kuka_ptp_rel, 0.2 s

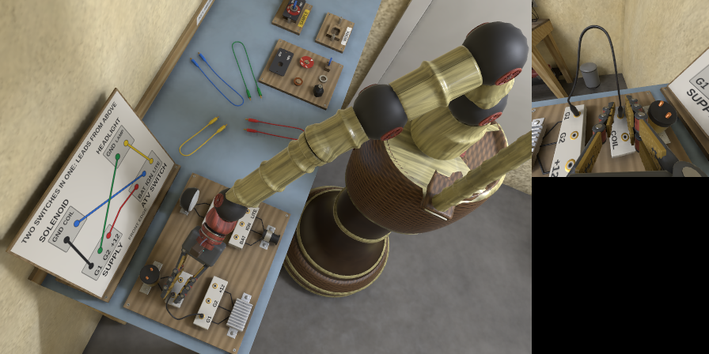R joints -46 29 82 30 110 29 42, 489 656 965, 14 81 -57, 99 -13 6, 21. Torso joints 413. Base. Camera 368 780 2127, 3 -41 -91, -90 -40 15

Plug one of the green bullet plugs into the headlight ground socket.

PTP_REL {A1 0.31, A2 -1.20, A3 0.53, A4 0.82, A5 -0.27, A6 0.31, A7 0.06}
